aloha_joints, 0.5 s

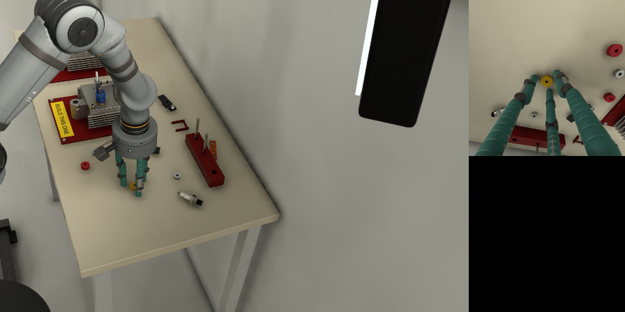R joints 56 -71 39 117 -6 27 -52, 475 -42 864, 1 1 -100, -86 50 0, 41. Torso joints 782. Base. Camera 224 -830 1808, 40 59 -70, 89 -42 15
[0.984, -1.244, 0.689, 2.037, -0.104, 0.467, -0.913, 0.32, 0.782, 0.000, 0.000, 0.000]

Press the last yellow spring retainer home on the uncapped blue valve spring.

[0.983, -1.243, 0.688, 2.036, -0.105, 0.469, -0.913, 0.13, 0.782, 0.000, 0.000, 0.000]
